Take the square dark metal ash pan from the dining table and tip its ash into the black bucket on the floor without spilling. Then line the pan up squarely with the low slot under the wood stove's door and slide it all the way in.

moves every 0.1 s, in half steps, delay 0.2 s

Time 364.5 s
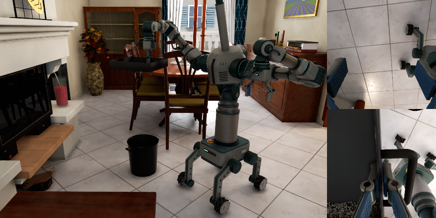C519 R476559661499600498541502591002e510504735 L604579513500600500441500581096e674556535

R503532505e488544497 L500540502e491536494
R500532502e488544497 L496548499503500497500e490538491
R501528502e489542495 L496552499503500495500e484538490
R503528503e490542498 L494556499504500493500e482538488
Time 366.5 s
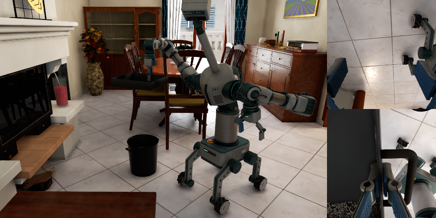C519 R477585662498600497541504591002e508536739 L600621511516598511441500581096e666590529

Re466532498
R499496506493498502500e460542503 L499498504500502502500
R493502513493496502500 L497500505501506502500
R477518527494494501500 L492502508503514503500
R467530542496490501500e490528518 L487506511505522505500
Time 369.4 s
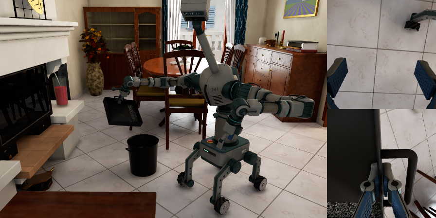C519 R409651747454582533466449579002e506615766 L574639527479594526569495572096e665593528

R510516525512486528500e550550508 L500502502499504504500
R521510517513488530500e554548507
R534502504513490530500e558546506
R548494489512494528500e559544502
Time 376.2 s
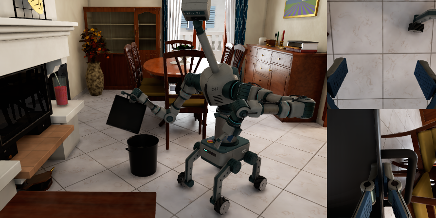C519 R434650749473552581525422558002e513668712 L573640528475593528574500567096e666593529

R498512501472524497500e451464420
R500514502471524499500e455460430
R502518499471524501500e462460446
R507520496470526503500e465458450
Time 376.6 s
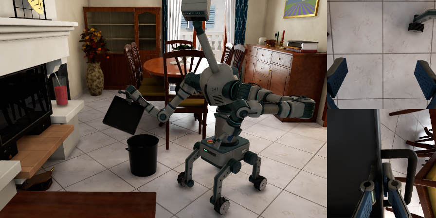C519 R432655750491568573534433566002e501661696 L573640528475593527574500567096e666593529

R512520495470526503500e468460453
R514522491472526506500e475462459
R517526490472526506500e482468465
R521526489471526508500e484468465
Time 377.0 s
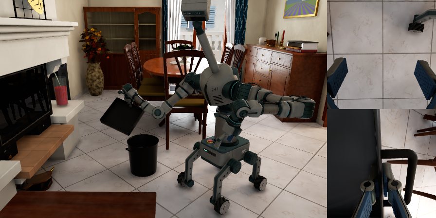C519 R433660750504581559547447570002e493653686 L573640528475593527574500567096e666593529

R526528486473528508500e491476469
R531526483475528510500e495484476
R535526484475528510500e497480468
R536528480475528510500e498480465
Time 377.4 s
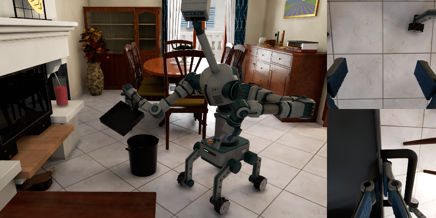C519 R437668747511590542563461567002e489646679 L573640528475593528574500567096e666593529

R540528479476528513500e504490468
R542528479478528515500e511502472
R546526478478528515500e515504471
R549526475480530514500e520504468
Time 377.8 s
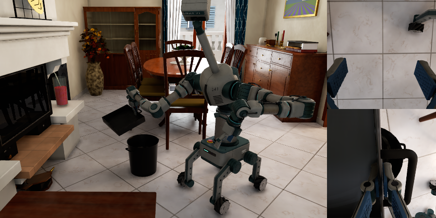C519 R445676743512596524579476556002e489644673 L573640528475593528574500567096e666593529

R554526472482530514500e523506462
R558524471482530514500e526506459
R560522471484530515500e527506457
R558520473488530516500e529504456
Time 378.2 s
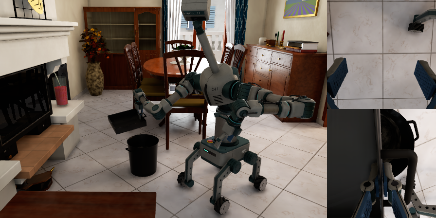C519 R456683738507599509592490538002e493645667 L573640528475593527574500567096e666593529

R553516476490526514500e527504457
R544508480491520510500e523502462
R532502485494512507500e517500471
R518498492497508505500e511498478
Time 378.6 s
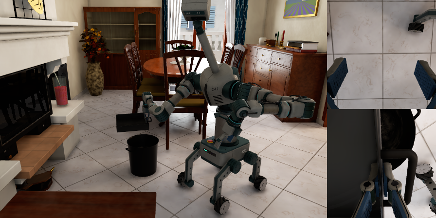C519 R468689732499600500598501517002e498646659 L573640528475593528574500567096e666593529

R509496498e508500483
R502494500e507500489
Re507500489
hold
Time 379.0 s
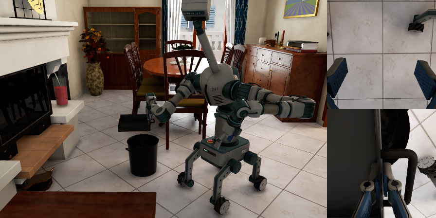C519 R473691729498600498599503510002e500646657 L573640528475593528574500567096e666593529

R500492502500500508500
R500492500502500509500 B504500500
B510499499
B517498498
B524496497
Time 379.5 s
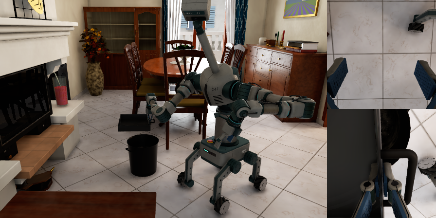C519 R473690729496600499599504510002e500646656 L572640528475593527574500567096e665593529

R498494501501500506500 B531495496
B537494496
B543494495
B548493494
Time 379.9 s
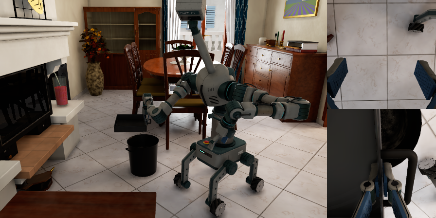C519 R464690725496600499599504509002e492646652 L562640523475593528575500566096e655593524

B553492494
B557491493
R500494502 B561490493
B565490492
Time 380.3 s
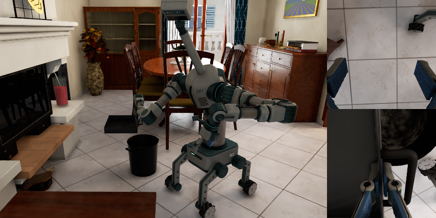C519 R446690718496600500600504508002e473646645 L541640515476593528576500565096e634593513

B568490492
B570489492
B571489492
B571489491
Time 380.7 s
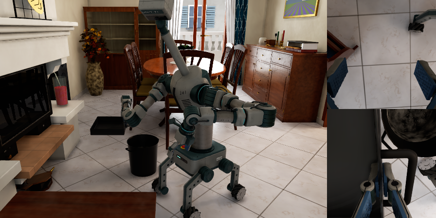C519 R422691710496600500600504505002e447646635 L512640504476593529577500563096e605593500

B571489491
B570489492
B568489492
B566490492
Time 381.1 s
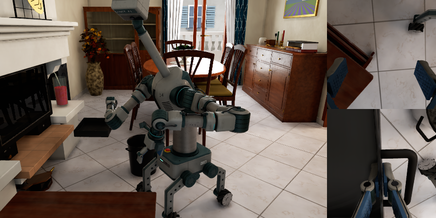C519 R392690699496600500600504502002e411646623 L476640491477593529579500561096e564593483

B563490492
B560491493
B555492494
B551492494
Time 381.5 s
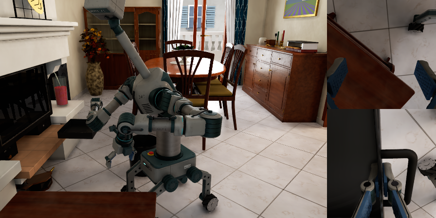C519 R370691693496600500600504500002e391646617 L449640482478593530581500559096e542593474

B545493494
B540494495
B534495496
B527496497
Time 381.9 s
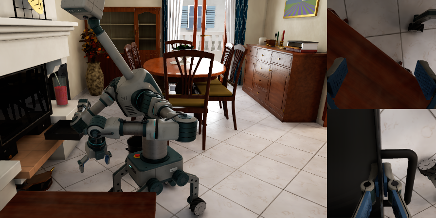C519 R350691687496600500600504499002e369646611 L425640475479593530582500558096e518593465

B520497498
B513498498
B506499499
hold
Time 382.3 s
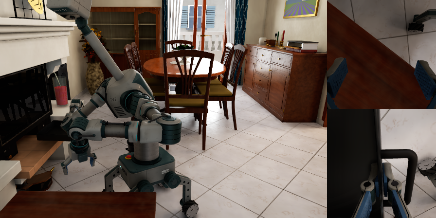C519 R339691684496600500600504498002e358646608 L412640471479593531582500557096e505593461

hold
hold
R500492500501500506500
hold
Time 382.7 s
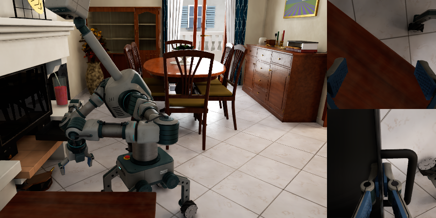C519 R338691684496600500600504497002e356646607 L411640471479593531582500557096e503593460

hold
hold
R494498499
R486504497
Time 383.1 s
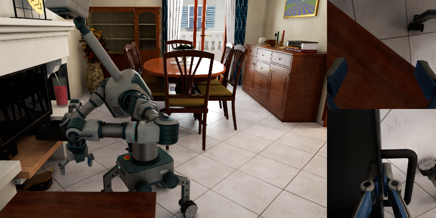C519 R338690684496600500600504497002e356646607 L411640471479593531582500557096e503593460

R473514492
R460524488499498506500
R450530486499496504500
R446530487
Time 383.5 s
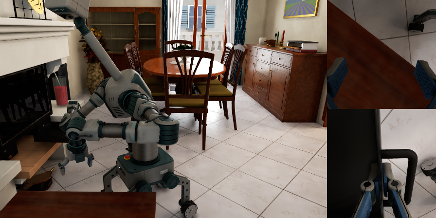C519 R333694682497600500600503497002e356646607 L411640471479593531582500557096e503593460

R444528487501496506500
R439524488498496508500
R436518491
R433512496
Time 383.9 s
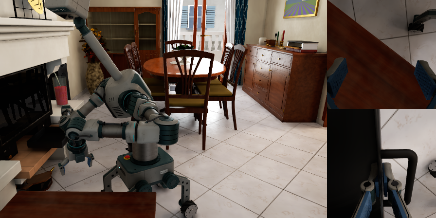C519 R322702679499600500600501499002e356646607 L411640471479593531582500557096e503593460

R431504498
R430498500
R430496502
R428496501
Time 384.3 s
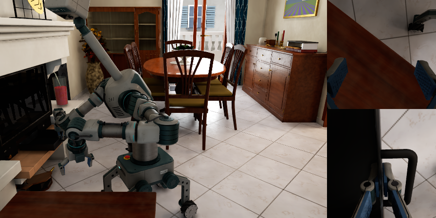C519 R307706678499600500600501500002e352644612 L411640471479593531582500557096e503593460

R428496501
R432496502499498506500
R440494502
R451494501
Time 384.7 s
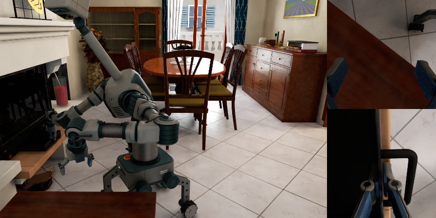C519 R292707678499600500600501500002e347641620 L411640471479593531582500557096e503593460

R463494501
R473492502499500504500
R482492500
R489492502
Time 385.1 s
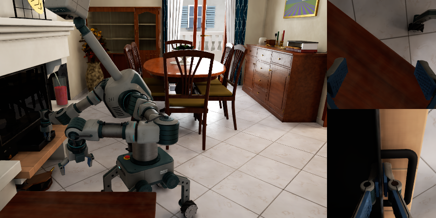C519 R282708678499600499600501501003e343639628 L411640471479593531582500557096e503593460

R496494501
hold
R500492500
hold
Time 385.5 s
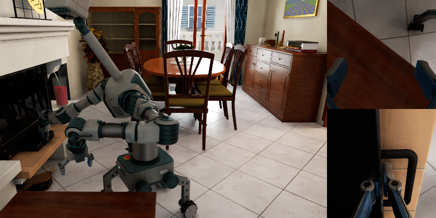C519 R280708678499600499600501500002e342638630 L411640471479593531582500557096e503593460

R500496500500500498513
hold
hold
hold
R502496500
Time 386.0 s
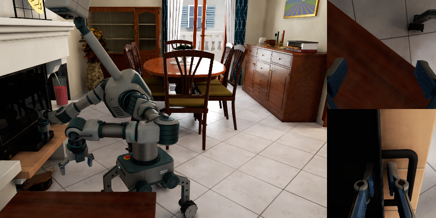C519 R280708678500600500600500500019e342637631 L411640471479593531582500557096e503593460

R502484500
R502468500
R502444500e489474485
R504428501500500502508
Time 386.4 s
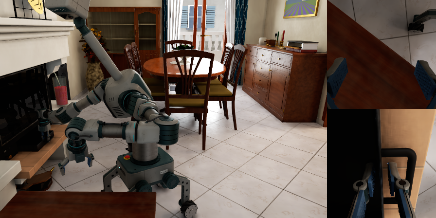C519 R280706678500600500600500500019e342637630 L411640471479593531582500557096e503593460

R513438499499500512500
R522458501500500525500
R526478502501500531500
R530492503501502531500
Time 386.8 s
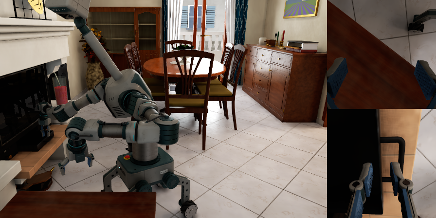C519 R281693678493600499600507500027e341632624 L411640471479593531582500557096e503593460

R530500505500502533500
R528502505500500533500
R528502505502500533500
R528504503502502533500
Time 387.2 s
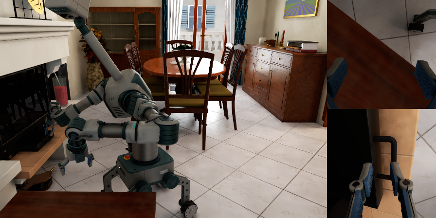C519 R287692679468595499595532500027e346636613 L411640471479593531582500557096e503593460

R530504503500502533500
R528504503500500533500e525522479
R528504505500500533500
R528502505500500533500
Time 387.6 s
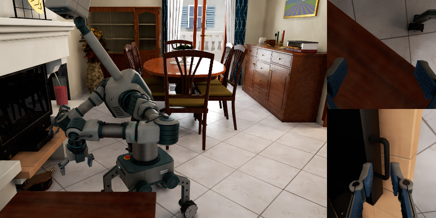C519 R294693679442582500582558500027e354642606 L411640471479593531582500557096e503593460

R528502503500500533500
R528502505500502533500
R522502503500502525500
R514500503500500516500
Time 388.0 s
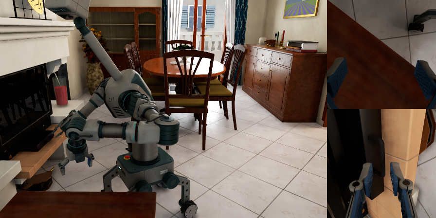C519 R299694679426567501567574500027e359647604 L411640471479593531582500557096e503593460

hold
R502500500499500504500
hold
hold
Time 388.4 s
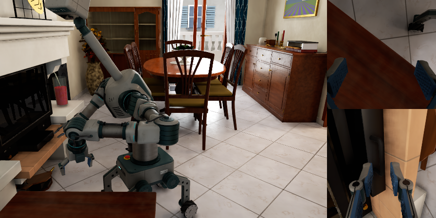C519 R302695680419559501559581500027e363651603 L411640471479593531582500557096e503593460

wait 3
R500498502
hold
hold
R491504502
R483510502
R473518502
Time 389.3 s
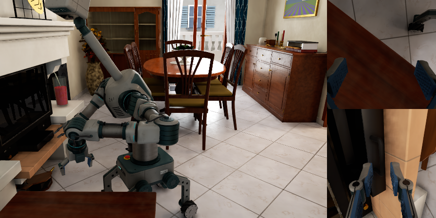C519 R302695680419558501558581499027e363651603 L411640471479593531582500557096e503593460

R467524502
R465526502e489496514
R465524502
R473516500
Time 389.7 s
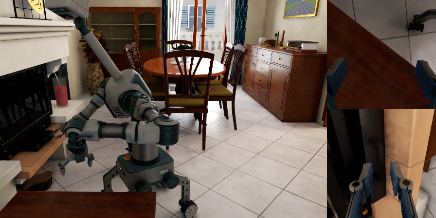C519 R296699680419558501558581499027e362651605 L411640471479593531582500557096e503593460

R483512502
hold
hold
R500498500
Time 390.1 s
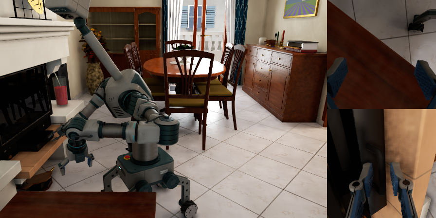C519 R289704680419558501558581500027e360651608 L411640471479593531582500557096e503593460

R500498500498500500473
hold
R502498500500500500500
hold
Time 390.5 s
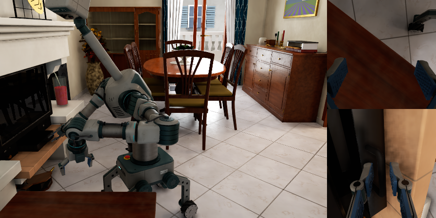C519 R289703680419559501559581499019e360651608 L411640471479593531582500557096e503593460

hold
hold
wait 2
R487498501
R471498501
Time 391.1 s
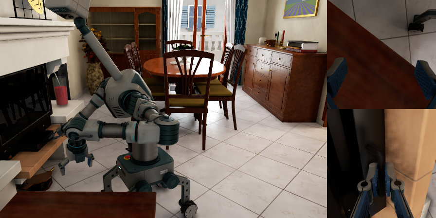C519 R289703680419558501558581500009e360651608 L411640471479593531582500557096e503593460

R446498502
R430498502
R421498502e466480531
R421498502e465478535
